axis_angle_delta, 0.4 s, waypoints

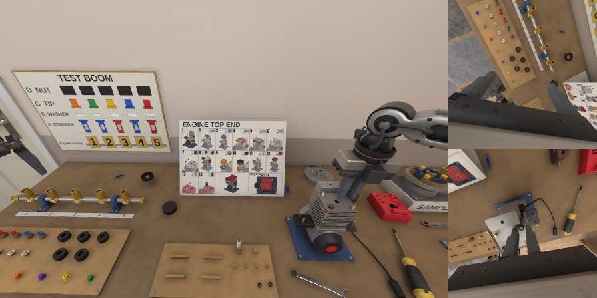R 383 -384 198, 1 0 -100, -26 -97 0, 15. L 410 361 312, 27 11 -96, 66 -75 10, 110. Base. Camera 128 -14 542, 82 -13 -55, -16 -99 0

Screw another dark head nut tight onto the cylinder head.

right position: 0.0 -0.4 -0.1; rotation: -0.02 0.00 1.00 34.2
left position: 0.0 0.0 0.0
base: 0.0 0.0 0.0
